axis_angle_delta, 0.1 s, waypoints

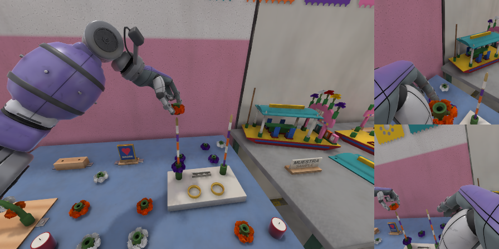R 311 -366 409, 17 76 -63, 98 -5 21, 96, tips 15 -12 123, 21 106 124, 4 106 125, -13 107 122. L 601 -16 320, -22 -45 -86, -89 46 -2, 24, tips 16 -19 124, 16 -72 125, 7 -45 64, -10 -42 58. Base. Head -6 26. Camera 212 -10 448, 90 -9 -43, -10 -99 0

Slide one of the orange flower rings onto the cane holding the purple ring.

right position: 0.0 0.0 0.0; rotation: -0.85 0.33 -0.42 0.2; thumb: 0.0 0.0 0.0
left position: 0.0 0.0 -2.9; rotation: -0.91 0.11 -0.39 0.1; gripper: 1.0; thumb: 0.0 -0.5 -0.1; index: 0.1 0.6 -0.1; middle: 0.0 0.0 0.0; ring: 0.0 0.0 0.0
base: 0.0 0.0 0.0
head: 1.0 0.9
